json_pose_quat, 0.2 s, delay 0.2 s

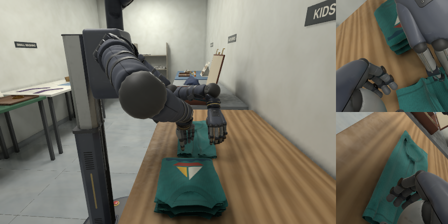R 319 -156 57, 9 7 -99, 19 98 9, 34, tips 15 22 124, 21 71 125, 4 71 125, -13 72 121, -28 74 110. L 447 -156 74, 0 5 -100, 10 99 5, 34, tips 15 -23 124, 21 -71 125, 4 -71 125, -13 -72 122, -28 -74 109. Base. Camera 181 -907 443, 9 95 -29, 99 -10 -2
{"right": {"position": [0.319, -0.156, 0.057], "rotation": [0.040, 0.098, 0.994, 0.039], "gripper": 0.034, "thumb": [0.015, 0.022, 0.124], "index": [0.021, 0.071, 0.125], "middle": [0.004, 0.071, 0.125], "ring": [-0.013, 0.072, 0.121], "little": [-0.028, 0.074, 0.110]}, "left": {"position": [0.447, -0.156, 0.074], "rotation": [0.000, -0.051, -0.998, -0.023], "gripper": 0.034, "thumb": [0.015, -0.023, 0.124], "index": [0.021, -0.071, 0.125], "middle": [0.004, -0.071, 0.125], "ring": [-0.013, -0.072, 0.122], "little": [-0.028, -0.074, 0.109]}, "base": [0.000, 0.000, 0.000]}

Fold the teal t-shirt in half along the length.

{"left": {"position": [0.443, -0.180, 0.060], "rotation": [-0.001, -0.092, -0.995, -0.026], "thumb": [0.015, -0.022, 0.124]}}
